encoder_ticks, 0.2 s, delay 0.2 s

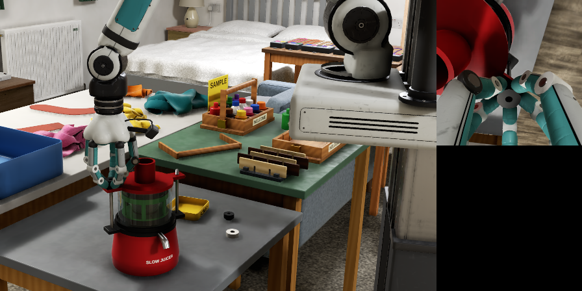R joints -7 41 111 0 28 -20, 546 62 217, 0 0 -100, 89 46 0, 20, tips 0 -18 146, 17 -6 146, 11 14 147, -10 15 146, -18 -5 146. Torso joints 839. Base. Camera 100 1291 712, 16 -94 -31, -98 -18 3
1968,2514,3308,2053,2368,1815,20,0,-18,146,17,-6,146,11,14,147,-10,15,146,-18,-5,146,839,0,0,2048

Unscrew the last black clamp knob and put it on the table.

1967,2515,3305,2050,2374,1268,5,0,3,133,-10,2,127,-6,-11,126,6,-7,128,10,3,127,840,0,0,2048
